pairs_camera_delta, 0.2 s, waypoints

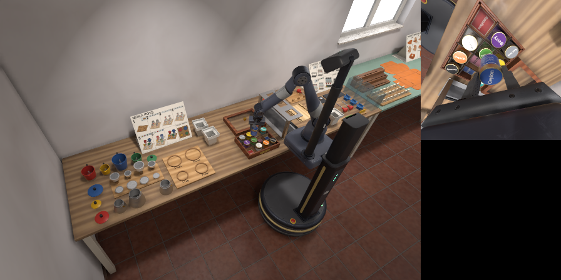R 329 -85 1918, -1 54 84, -100 -9 5, 49. Base. Camera 1510, 1 -70 -72

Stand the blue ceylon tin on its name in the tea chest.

position x=+1 y=+0 z=+0 rotation rx=+0.1 ry=+0.0 rz=-0.1 grip=-10 | base forward=+1 left=-55 turn_left=+0.1
